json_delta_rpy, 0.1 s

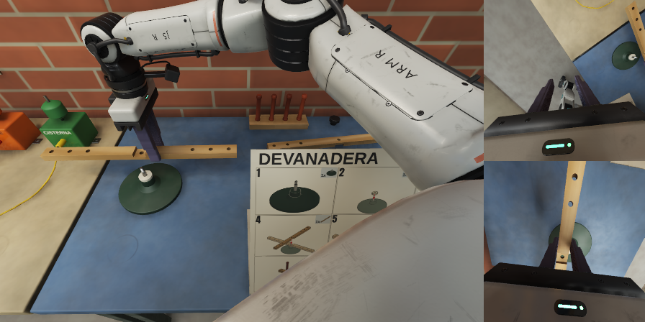R 575 -55 119, 0 0 -100, -86 51 0, 29. L 381 330 344, 0 0 -100, 53 -85 0, 54. Base. Head -31 48. Camera 138 -41 507, 57 -34 -74, -52 -86 0

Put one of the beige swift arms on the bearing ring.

{"right": {"position": {"x": -7.7, "y": 4.7, "z": -1.8}, "rotation": {"roll": -0.1, "pitch": 0.1, "yaw": -0.5}, "grip": 0.00}}
